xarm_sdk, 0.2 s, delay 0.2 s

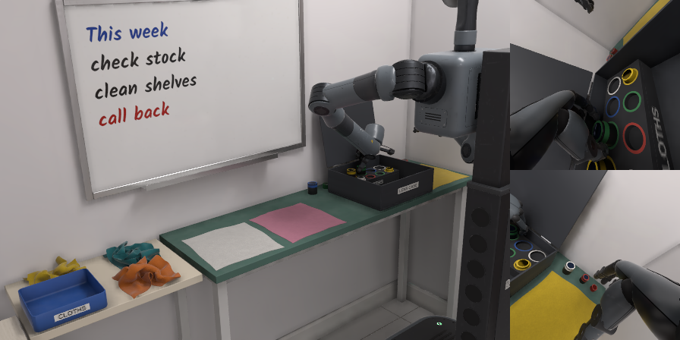R 423 -362 196, 0 0 -100, 100 0 0, 96, tips 17 -13 122, 29 106 123, 6 107 125, -18 107 121. L 521 -55 88, 39 13 -91, -61 78 -15, 27, tips 16 -16 124, 26 -75 125, 6 -44 72, -13 -40 65. Base. Camera -890 1463 740, 78 -54 -30, -58 -81 -5
right.set_servo_cartesian([423.5, -361.7, 195.7, -180.0, 0.0, 90.0])
right.set_gripper_position(850)
right.move_thumb(16.8, -12.7, 121.9)
right.move_index(29.1, 106.0, 123.5)
right.move_middle(5.6, 107.0, 124.6)
right.move_ring(-18.0, 106.8, 121.1)
left.set_servo_cartesian([521.2, -54.6, 88.1, -170.7, 22.4, -138.6])
left.set_gripper_position(237)
left.move_thumb(16.4, -16.3, 123.8)
left.move_index(26.1, -74.9, 124.6)
left.move_middle(5.6, -44.3, 71.9)
left.move_ring(-13.2, -40.5, 64.6)
base.move(0.0, 0.0, 0.0)

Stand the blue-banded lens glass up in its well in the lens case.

right.set_servo_cartesian([423.4, -361.6, 195.8, -180.0, 0.0, 90.0])
left.set_servo_cartesian([519.8, -54.2, 94.9, -170.7, 22.4, -138.6])
left.set_gripper_position(228)
left.move_thumb(16.3, -16.6, 123.8)
left.move_index(25.6, -75.0, 124.6)
left.move_middle(5.6, -44.0, 75.1)
left.move_ring(-13.2, -40.3, 66.4)
